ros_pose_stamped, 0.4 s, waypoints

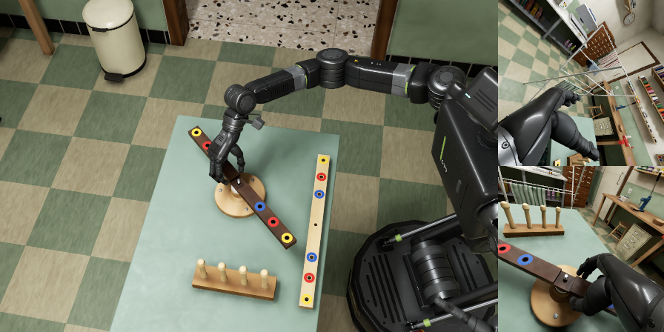R 645 -189 77, -17 31 -94, 87 48 0, 45, tips 15 17 124, 24 77 126, 7 76 125, -10 41 62, -22 40 56. L 329 420 377, 88 -46 -6, -42 -84 34, 96, tips 15 12 123, 21 -106 124, 4 -106 125, -13 -107 122, -28 -104 102. Base. Camera 686 693 1464, -6 -54 -84, -99 16 -4
right_pose: {position: {x: 0.6448, y: -0.1892, z: 0.0773}, orientation: {x: -0.499, y: -0.848, z: -0.090, w: 0.153}}
right_gripper: {position: 0.0447}
right_thumb: {thumb_x: 0.0149, thumb_y: 0.0167, thumb_z: 0.1244}
right_index: {index_x: 0.0236, index_y: 0.0766, index_z: 0.1256}
right_middle: {middle_x: 0.0066, middle_y: 0.0762, middle_z: 0.1254}
right_ring: {ring_x: -0.0102, ring_y: 0.0409, ring_z: 0.0616}
right_little: {little_x: -0.0215, little_y: 0.0396, little_z: 0.0557}
left_pose: {position: {x: 0.3294, y: 0.4200, z: 0.3773}, orientation: {x: 0.725, y: -0.050, z: 0.629, w: 0.277}}
left_gripper: {position: 0.0960}
left_thumb: {thumb_x: 0.0150, thumb_y: 0.0120, thumb_z: 0.1231}
left_index: {index_x: 0.0211, index_y: -0.1056, index_z: 0.1242}
left_middle: {middle_x: 0.0040, middle_y: -0.1062, middle_z: 0.1253}
left_ring: {ring_x: -0.0126, ring_y: -0.1069, ring_z: 0.1215}
left_little: {little_x: -0.0282, little_y: -0.1044, little_z: 0.1022}
base: {forward: 0.0000, left: 0.0000, turn_left: 0.000}

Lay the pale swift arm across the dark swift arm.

right_pose: {position: {x: 0.6045, y: -0.1694, z: 0.1149}, orientation: {x: -0.549, y: -0.817, z: -0.099, w: 0.147}}
right_gripper: {position: 0.0498}
right_thumb: {thumb_x: 0.0146, thumb_y: 0.0142, thumb_z: 0.1244}
right_index: {index_x: 0.0240, index_y: 0.0793, index_z: 0.1256}
right_middle: {middle_x: 0.0061, middle_y: 0.0789, middle_z: 0.1254}
right_ring: {ring_x: -0.0101, ring_y: 0.0408, ring_z: 0.0649}
right_little: {little_x: -0.0215, little_y: 0.0394, little_z: 0.0572}
left_pose: {position: {x: 0.3298, y: 0.4201, z: 0.3772}, orientation: {x: 0.725, y: -0.051, z: 0.629, w: 0.276}}
